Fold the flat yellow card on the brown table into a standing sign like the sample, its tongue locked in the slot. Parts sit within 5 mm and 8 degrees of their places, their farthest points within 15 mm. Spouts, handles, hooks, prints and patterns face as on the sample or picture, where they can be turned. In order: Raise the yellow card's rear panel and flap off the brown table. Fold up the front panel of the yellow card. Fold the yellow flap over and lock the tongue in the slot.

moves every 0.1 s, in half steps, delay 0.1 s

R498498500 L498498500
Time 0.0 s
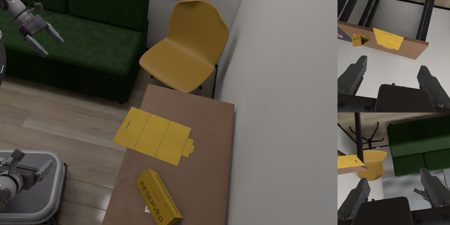C553 R420723363513561578401500517094e406619324 L415708479570561463537513592094e373605499

B503501499
B510504497
B520508493
B530511490
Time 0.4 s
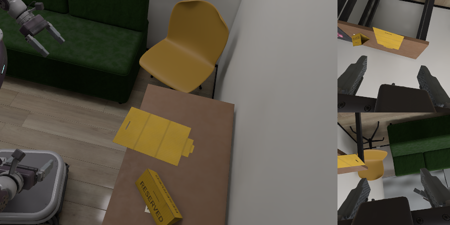C553 R421723364514561578402500517094e407619324 L417708479570561463537513592094e375604500

R509502505 L509504505 B539514487
B546517485
B553520482
B559522480
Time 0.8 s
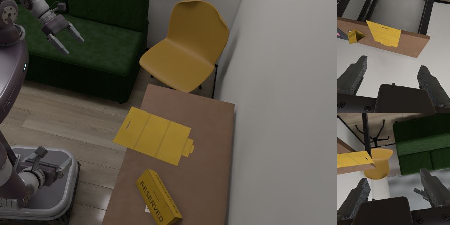C553 R437723367517561577402500521094e420619328 L438708483568561460541513590094e393605504

B563523479
B564523479
B564524478
B562523479
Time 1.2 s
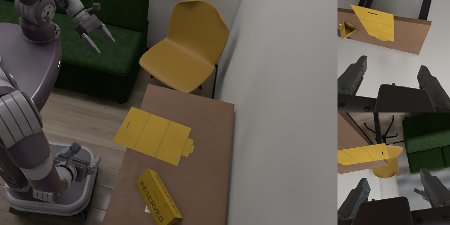C553 R461723372522561576404500527094e440619333 L469709487566561456547513587094e425605511

B559522480
B555520482
B549518483
B541515486
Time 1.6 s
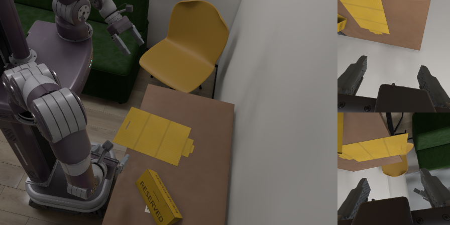C553 R483723374526561575406500533094e461619337 L498709489563561452552513585094e456605515

B533513489
B524509492
B514505495
hold
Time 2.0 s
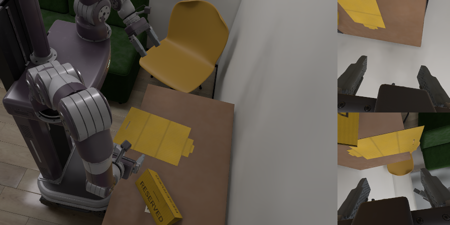C553 R495723375528561574407500536094e472619339 L513709489561561450554513583094e474605517

hold
hold
hold
hold
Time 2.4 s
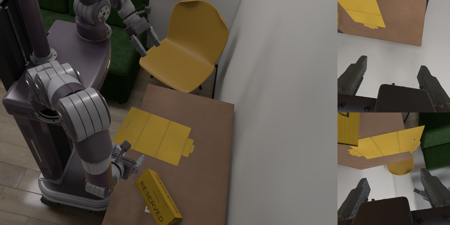C553 R494723374529561574407500536094e473619339 L512708489562561450554513583094e475605517

hold
hold
hold
hold
